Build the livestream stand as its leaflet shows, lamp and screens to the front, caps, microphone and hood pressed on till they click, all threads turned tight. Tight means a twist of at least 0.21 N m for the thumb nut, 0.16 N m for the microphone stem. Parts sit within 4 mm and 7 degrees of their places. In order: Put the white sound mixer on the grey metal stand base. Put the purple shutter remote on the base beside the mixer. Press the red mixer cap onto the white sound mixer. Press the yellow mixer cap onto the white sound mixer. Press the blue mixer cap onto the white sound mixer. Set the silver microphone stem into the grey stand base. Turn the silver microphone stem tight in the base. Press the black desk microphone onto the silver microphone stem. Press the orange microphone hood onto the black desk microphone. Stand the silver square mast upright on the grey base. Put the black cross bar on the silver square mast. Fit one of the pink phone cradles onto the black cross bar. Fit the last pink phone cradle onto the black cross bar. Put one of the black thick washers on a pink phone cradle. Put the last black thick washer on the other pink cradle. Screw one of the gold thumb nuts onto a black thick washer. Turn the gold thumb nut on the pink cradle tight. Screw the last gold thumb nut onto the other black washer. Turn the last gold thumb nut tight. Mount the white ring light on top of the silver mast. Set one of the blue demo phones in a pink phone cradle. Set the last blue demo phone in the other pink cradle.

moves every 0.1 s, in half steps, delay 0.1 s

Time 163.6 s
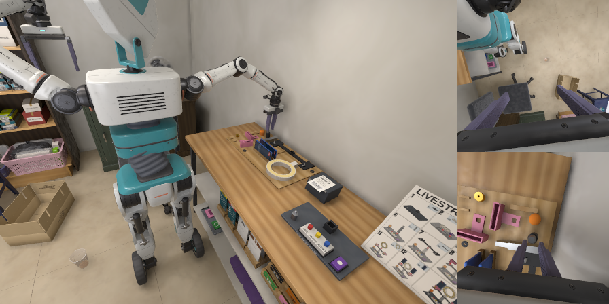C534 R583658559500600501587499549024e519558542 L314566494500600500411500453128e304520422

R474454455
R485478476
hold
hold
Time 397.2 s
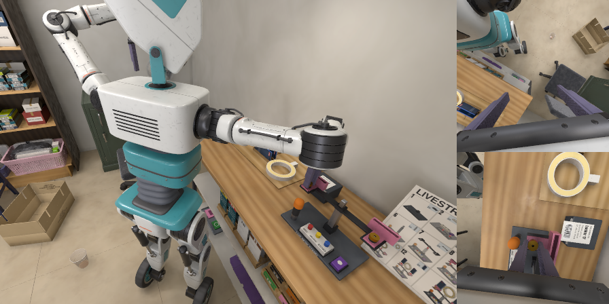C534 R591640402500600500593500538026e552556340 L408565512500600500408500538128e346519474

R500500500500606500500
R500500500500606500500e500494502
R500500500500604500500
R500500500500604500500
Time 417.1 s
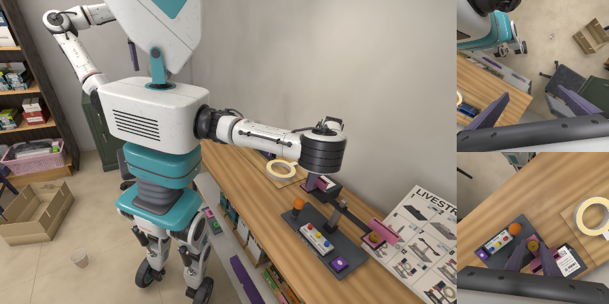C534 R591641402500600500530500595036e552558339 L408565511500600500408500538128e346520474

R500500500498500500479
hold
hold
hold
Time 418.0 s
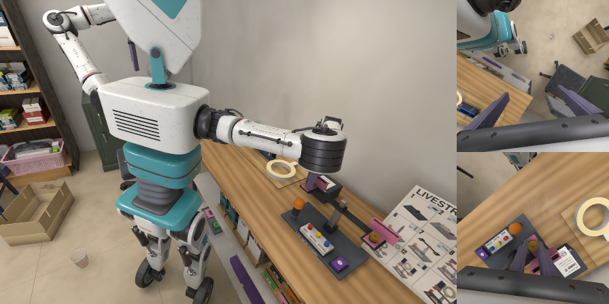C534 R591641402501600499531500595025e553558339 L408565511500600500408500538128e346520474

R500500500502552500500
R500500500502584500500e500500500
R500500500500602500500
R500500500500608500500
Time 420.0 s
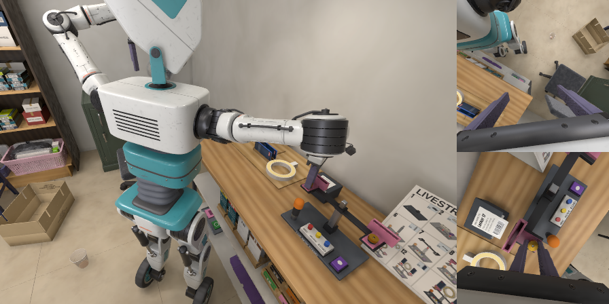C534 R592641402500600501433501426025e552550342 L408565512500600500408500538128e346519474

hold
R498500498498502502500
hold
hold
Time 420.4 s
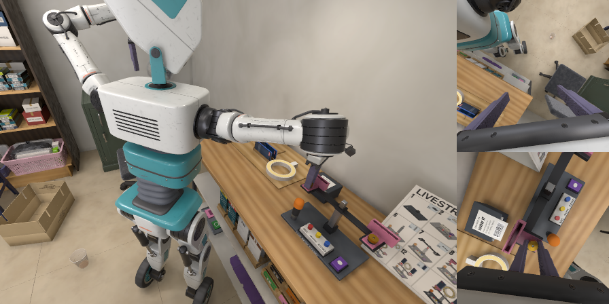C534 R592641402501600501430501428025e552549342 L408565512500600500408500538128e346519474

R498500498498510502500
R498500498498520502500
R498502498500524500500
R498502498500524500500
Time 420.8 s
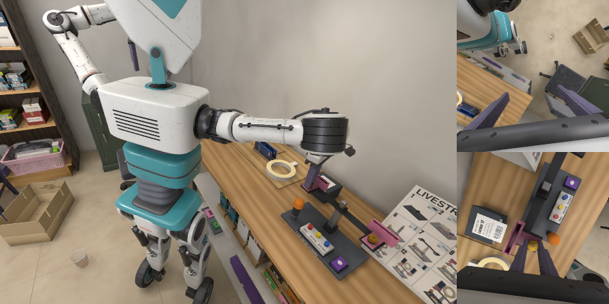C534 R592641402501600501425501434025e552549342 L408565512500600500408500538128e346519474

R497500495498524502500
R499500496498524502500e502504500
R498500498500516502500
R498500498500508502500
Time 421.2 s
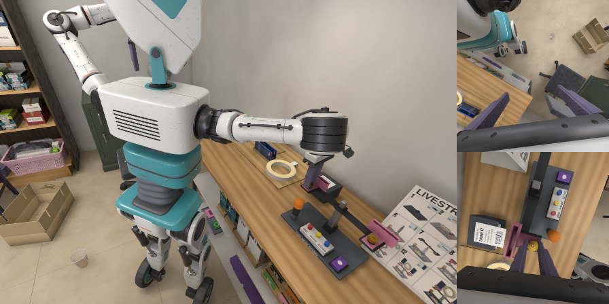C534 R592641402501600501416502446025e552549342 L408565512500600500408500538128e346520474

hold
hold
R497502495498504502512
hold
hold
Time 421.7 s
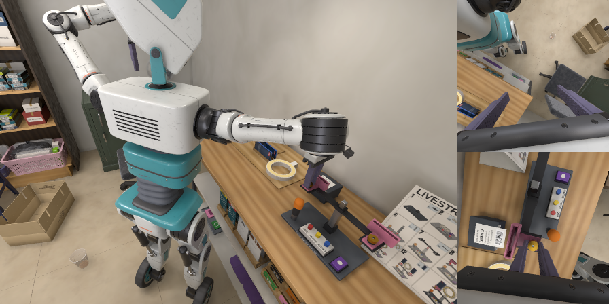C534 R592641402501600501416501447029e552549342 L408565512500600500408500538128e346520474

R500500500
hold
hold
hold
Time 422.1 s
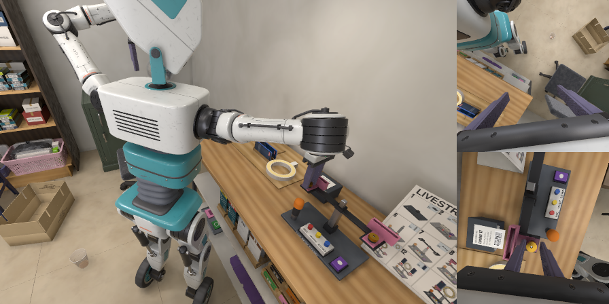C534 R592641402500600500415500448037e552549342 L408565512500600500408500538128e346520474

R500480500
R501460504500498500500
R503450521500490498500
R508452539500480498500
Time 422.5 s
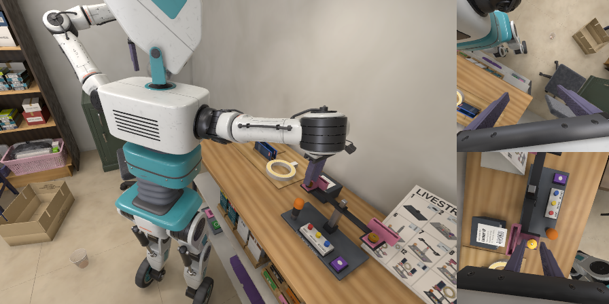C534 R592635403501600500416501446037e551548342 L408565511500600500408500538128e346520474

R511474554500470498500
R513498562501466496500
R514508565501466496500
R512512564501464496500
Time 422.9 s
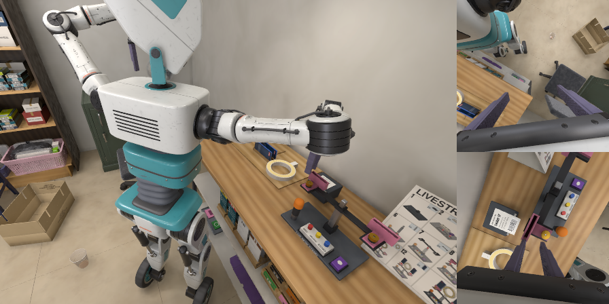C534 R594630415503600501430503429037e557551347 L408565511500600500408500538128e346520474

R514512565501464494500
R514512565501466494500
R514512565501466494500
R512512564499464494500
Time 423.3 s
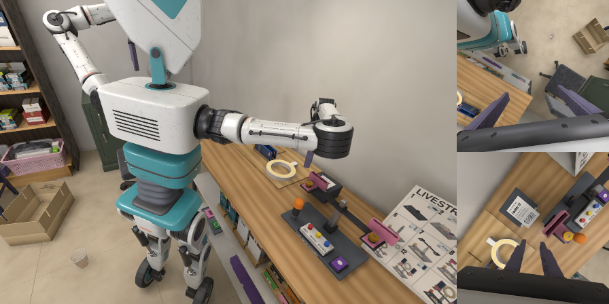C534 R597633429506600502452505412037e566560356 L408565511500600500408500538128e346520474

R514510565499464494500
R514510565499466494500
R512512564499466494500
R512512566499466494503
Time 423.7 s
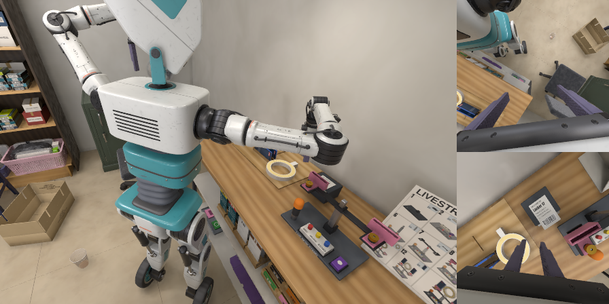C534 R600635444509600504478506403037e573572368 L408565511500600500408500538128e346520474

R514510565499466494500e515544563
R514512565499464494500
R514512565499464494500
R512514564497466493500
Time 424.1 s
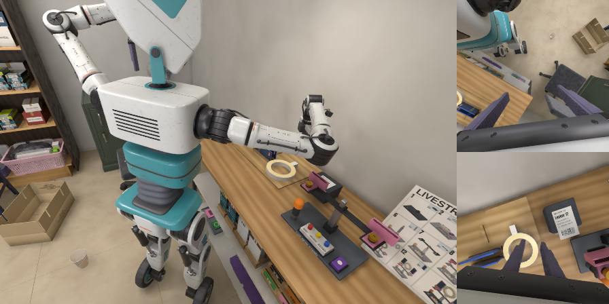C534 R603638458512599506506505400040e577583381 L408565511500600500408500538128e346519474

R512520564498466491500
R512530564498466491500
R515548563497468493500
R514566556497470493500
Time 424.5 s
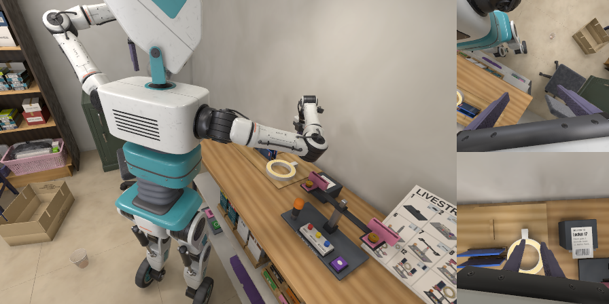C534 R606644473515599507532502405040e577590395 L408565511500600500408500538128e346519474

R509578541499478494500
R505580524501486496500
R502564511
R500542502
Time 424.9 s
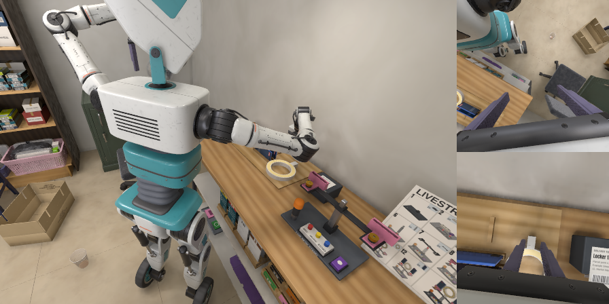C534 R608660481517598508546499411040e575597404 L408565511500600500408500538128e346519474

R500520500
hold
hold
R500500498
hold
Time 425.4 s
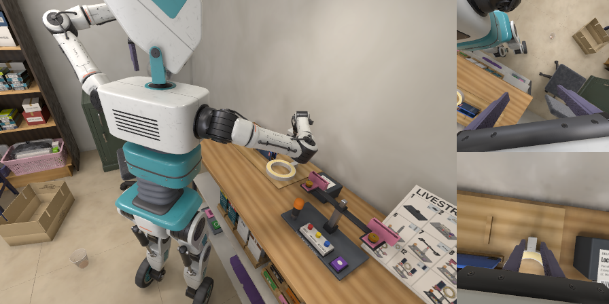C534 R608664481517598508546499411040e574599404 L408565511500600500408500538128e346519474

hold
hold
R500510500500498500500
R500522502
R500532502500498502500
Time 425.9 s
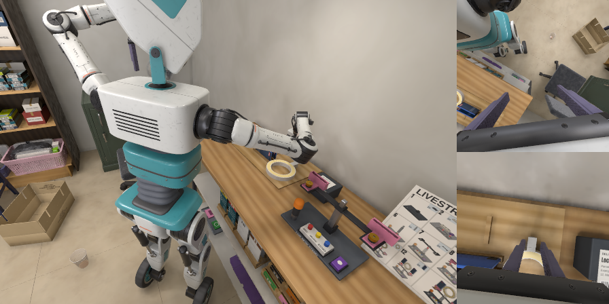C534 R608665481517598508546499411040e574599403 L408565511500600500408500538128e346519474

R500534502
R498534500
R498532500
R500526500
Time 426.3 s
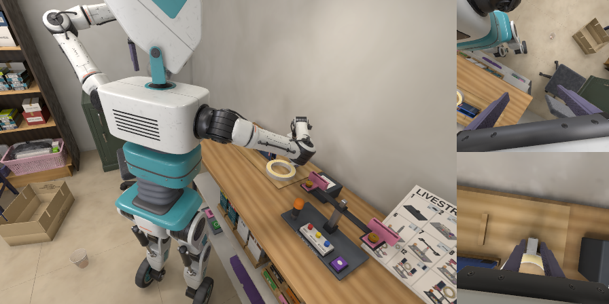C534 R608672481516598508547500412040e573601404 L408565511500600500408500538128e346519474

R502518500
R500510500
hold
hold
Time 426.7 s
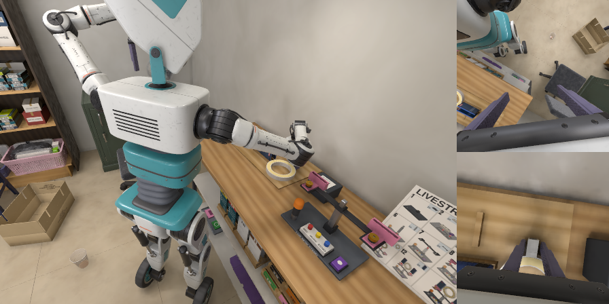C534 R608677481516598508547500412040e572603405 L408565511500600500408500538128e346519474

R500500500500500500477
hold
hold
hold
hold
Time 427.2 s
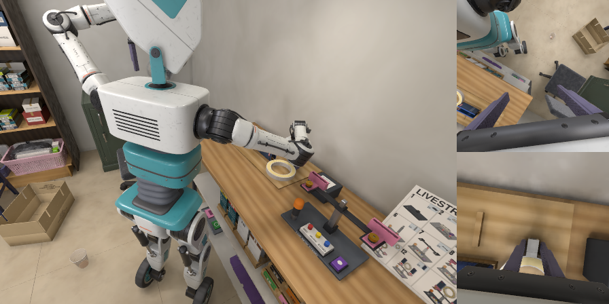C534 R608677481516598508547500412028e572603405 L408565511500600500408500538128e346519474

hold
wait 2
R500480502502496498500
R497458503502492498500
R495450505502482498500
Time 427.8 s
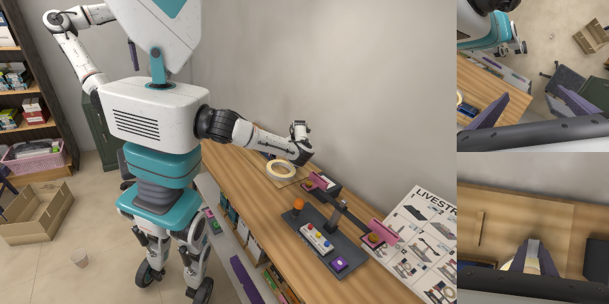C534 R608675481517598509548500412026e573602404 L408565512500600500408500538128e346519474

R492454510503470497500
R491460514505464495500
R490468516505464495500
R489476514505464495500
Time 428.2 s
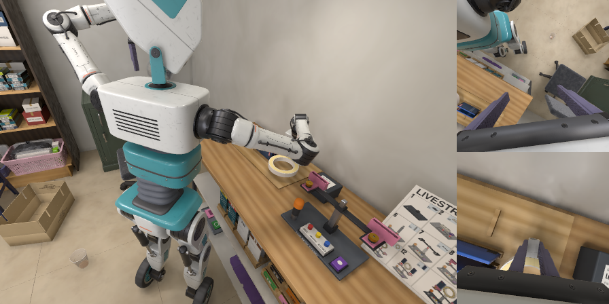C534 R606665483518597516565500424026e574598400 L408565512500600500408500538128e346519474

R489480514506464493500
R491482512504466491500
R491482514504466491500
R489484512504466491500
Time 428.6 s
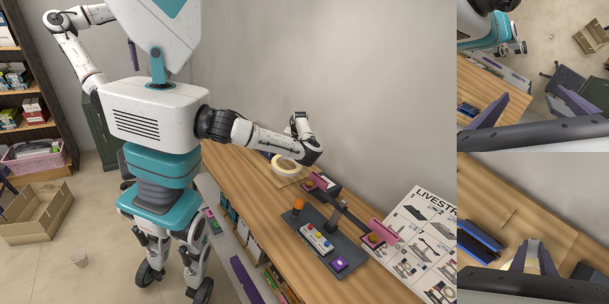C534 R604661487518595525583498445026e575596397 L408565511500600500408500538128e346519474

R489484512504464491500
R491484512505464489500
R491482514505466489500
R489484514503468486500
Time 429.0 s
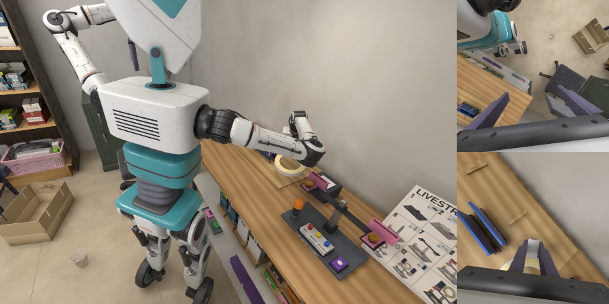C534 R602657489518593533595492470026e576595393 L408565511500600500408500538128e346519474

R489484512503468484500
R489484512503466484500
R491482512503466484500
R491482512503468484500
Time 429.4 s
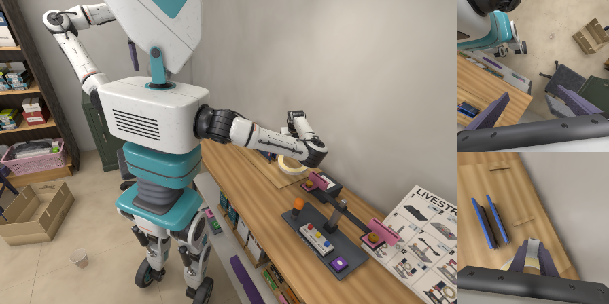C534 R599654493519589541598481495026e576593390 L408565511500600500408500538128e346519474

R489482512503468484500
R489484514504468482500
R491484512504468480500
R491484512502470480500
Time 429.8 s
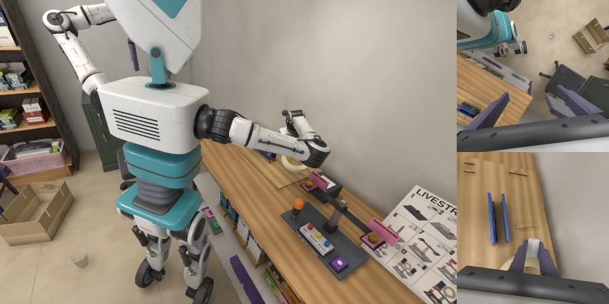C534 R597650496519585549593468518026e576591388 L408565511500600500408500538128e346519474

R489482512502470480500
R489482512505470479500
R491482512505470479500
R491482512503472478500
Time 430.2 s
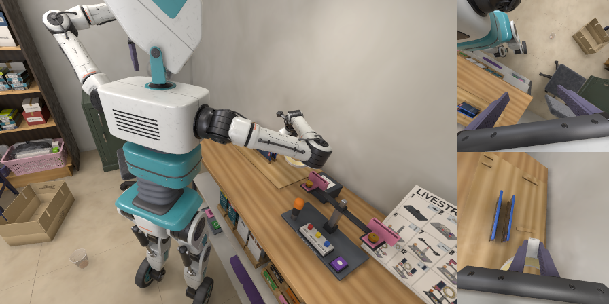C534 R595646498520580556580453538026e576590385 L408565512500600500408500538128e346519474

R491482512503472476500
R489482512504472474500
R489484512503472476500
R489484514503474476500
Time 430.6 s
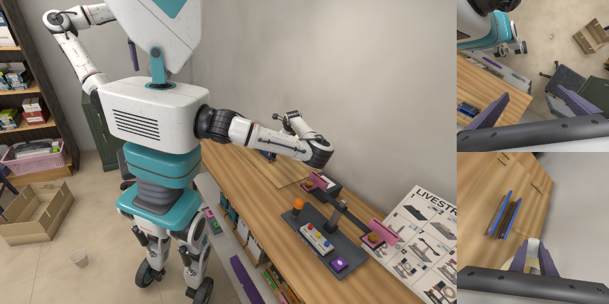C534 R593642501521574563559439552026e576589383 L408565512500600500408500538128e346519474

R491482512502474474500
R491482512502474472500
R491480512504474472500
R490482510504476472500
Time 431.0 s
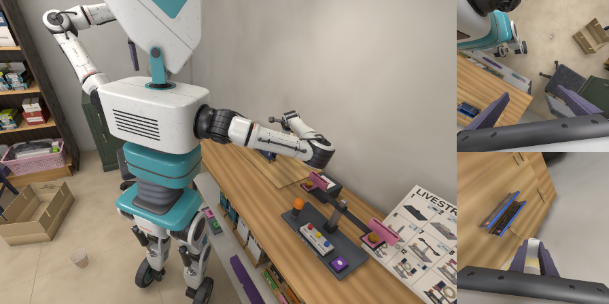C534 R591639504522569569534428561026e576588382 L408565512500600500408500538128e346519474

R489482512504476472500
R489482512502476472500
R489482512503478470500
R491482512505478470500
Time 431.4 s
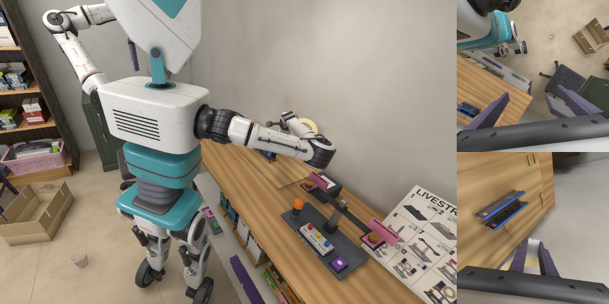C534 R588635507522562575506422562026e576587381 L408565511500600500408500538128e346519474

R491482512503478470500
R491482512503480468500
R489480512505480468500
R489482512503480468500
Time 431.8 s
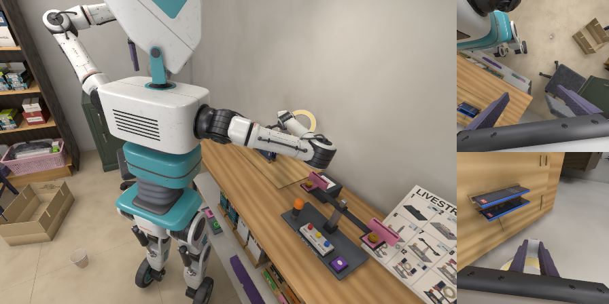C534 R586631510523554581477423559026e576587381 L408565511500600500408500538128e346519474

R492482510503482468500
R489482512503482468500
R489482512503484468500
R489480512503484466500
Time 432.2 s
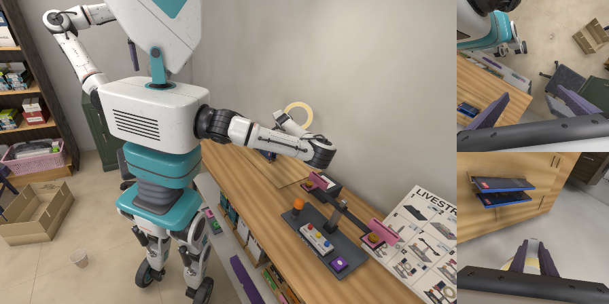C534 R584627512523547585450430551026e576587380 L408565512500600500408500538128e346519474

R491480512503484466500
R492482510503486466500
R490484510503486466500
R489482512505488470500
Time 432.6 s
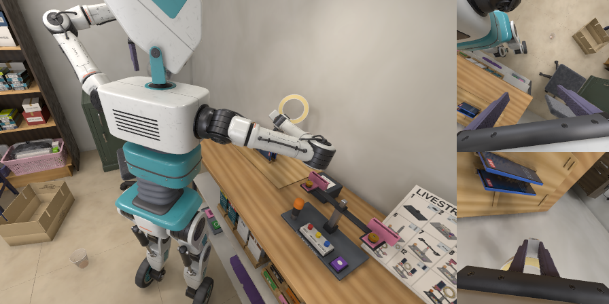C534 R582623515523539589428446542026e576588381 L408565512500600500408500538128e346519474

R490484510504490472500e496516501
R492488508503492478500e494528499
R497492505502494484500e492532498
hold
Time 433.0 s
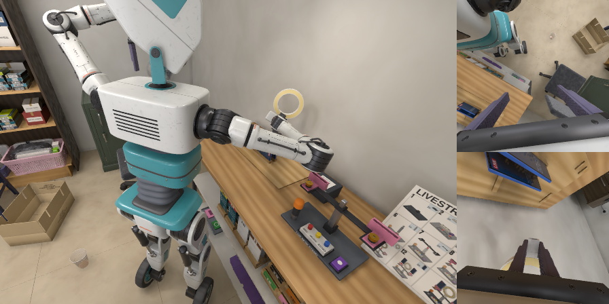C534 R580620517523531592414461534026e575591381 L408565512500600500408500538128e346519474

R502498498500500498500
hold
hold
hold
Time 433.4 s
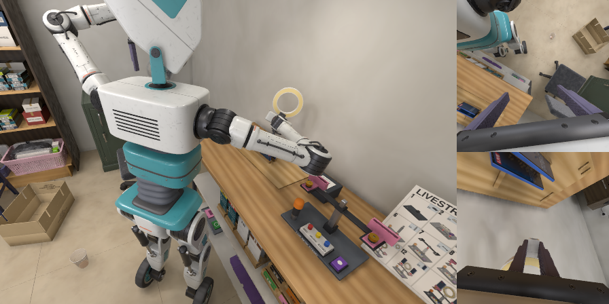C534 R580619517523530592413464533026e575593381 L408565511500600500408500538128e346519474

B500500495
R500498500500500498500 B500500485
B500500474
B500500465
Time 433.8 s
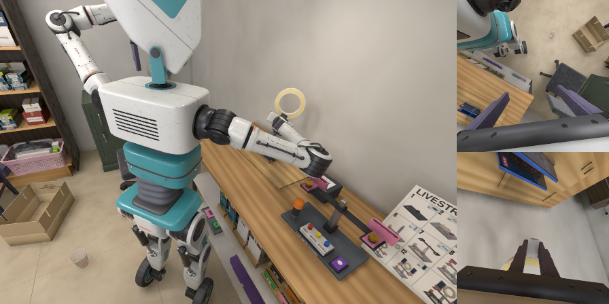C534 R583619513526530592414465536026e574593378 L411565513500600500409500541128e348519476

R500500498 L502500500 B500500456
B500500447
R502498498 B500500440
B500500434
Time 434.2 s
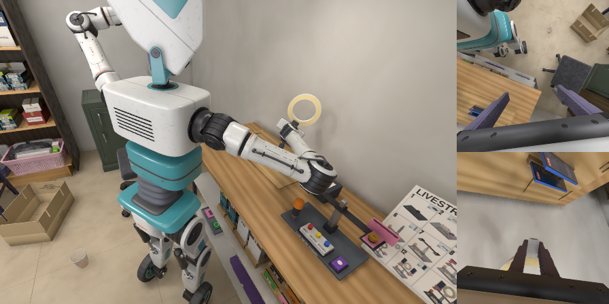C534 R597619491539530587420465548026e569593360 L427565516500600500416500554128e358519488

B500500429
R500500498 B500500426
L502500500 B500500424
B500500423
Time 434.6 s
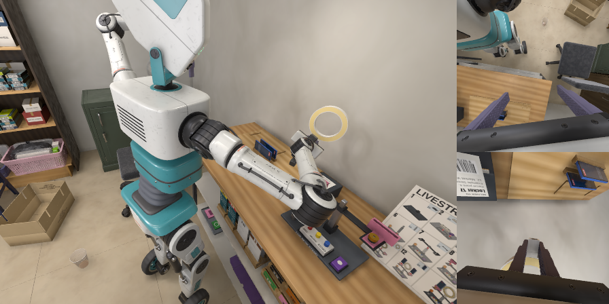C534 R612619453557530576433465565026e556593333 L452565516500600500430500571128e378519504

B500500424
B500500426
B500500430
B500500435
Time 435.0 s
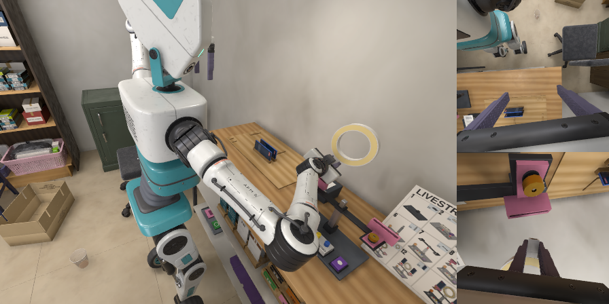C534 R619619412574530561450465579026e535593308 L478565510500600500449500586128e403519516

B500500441
L498500501 B500500448
R501498502 B500500456
B500500466
